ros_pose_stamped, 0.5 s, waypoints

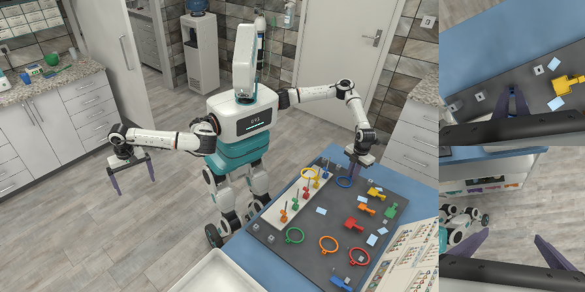R 170 -603 234, 0 0 -100, 0 -100 0, 128. L 490 350 27, 0 0 -100, 100 0 0, 14. Base. Camera 1039 -670 1079, -68 36 -64, 50 86 -5
right_pose: {position: {x: 0.1701, y: -0.6033, z: 0.2341}, orientation: {x: 1.000, y: 0.000, z: 0.000, w: 0.000}}
right_gripper: {position: 0.1280}
left_pose: {position: {x: 0.4902, y: 0.3504, z: 0.0268}, orientation: {x: -0.707, y: -0.707, z: 0.000, w: 0.001}}
left_gripper: {position: 0.0143}
base: {forward: 0.0000, left: 0.0000, turn_left: 0.000}

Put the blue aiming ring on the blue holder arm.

left_pose: {position: {x: 0.4821, y: 0.3361, z: 0.1767}, orientation: {x: -0.853, y: -0.522, z: -0.003, w: 0.000}}
left_gripper: {position: 0.0003}
